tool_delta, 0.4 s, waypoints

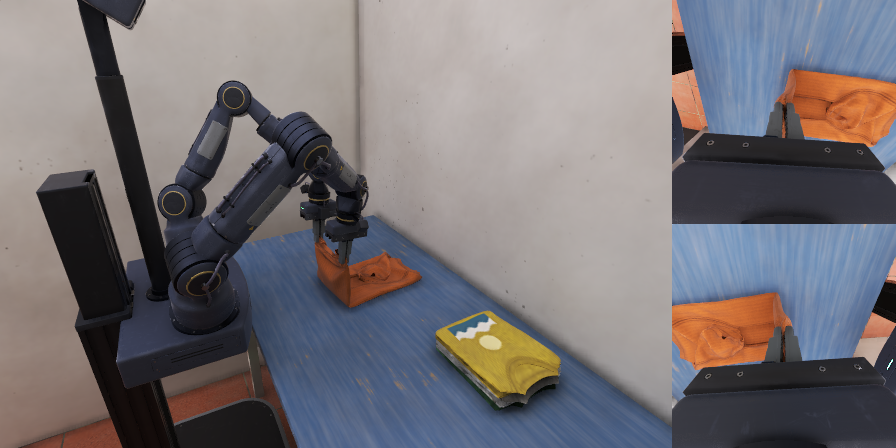R 2 564 990, -11 99 0, -87 -10 -49, 3. L -78 565 1131, -7 99 -10, 87 11 48, 4. Base. Camera 731, -2 42 91, 100 4 0

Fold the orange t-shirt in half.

R501503500500500500497 L501498500500500500499 B522502500
